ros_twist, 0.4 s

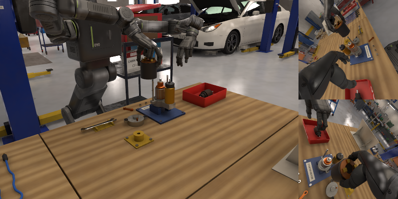R 461 -31 1075, -1 -1 -100, 87 50 -1, 68, tips 16 5 125, 24 88 125, 6 88 125, -10 43 56, -22 42 51. L 460 240 1032, 0 0 -100, -21 98 0, 66, tips 15 -6 124, 24 -87 125, 6 -87 126, -10 -40 66, -21 -39 60. Base. Camera 1147 -740 1312, -64 66 -39, 72 69 -2

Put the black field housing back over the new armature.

right_twist: {linear: {x: 0.007, y: 0.162, z: -0.005}, angular: {x: 0.00, y: 0.00, z: 0.25}}
right_gripper: {position: 0.053}
right_thumb: {thumb_x: 0.000, thumb_y: 0.000, thumb_z: 0.000}
right_index: {index_x: 0.000, index_y: 0.000, index_z: 0.000}
right_middle: {middle_x: 0.000, middle_y: 0.000, middle_z: 0.000}
right_ring: {ring_x: 0.000, ring_y: 0.000, ring_z: 0.000}
right_little: {little_x: 0.000, little_y: 0.000, little_z: 0.000}
left_twist: {linear: {x: 0.000, y: 0.001, z: 0.000}, angular: {x: 0.00, y: 0.00, z: 0.00}}
left_gripper: {position: 0.067}
left_thumb: {thumb_x: 0.000, thumb_y: 0.000, thumb_z: 0.000}
left_index: {index_x: 0.000, index_y: 0.000, index_z: 0.000}
left_middle: {middle_x: 0.000, middle_y: 0.000, middle_z: 0.000}
left_ring: {ring_x: 0.000, ring_y: 0.000, ring_z: 0.000}
left_little: {little_x: 0.000, little_y: 0.000, little_z: 0.000}
cmd_vel: {linear: {x: 0.000, y: 0.000}, angular: {z: 0.000}}
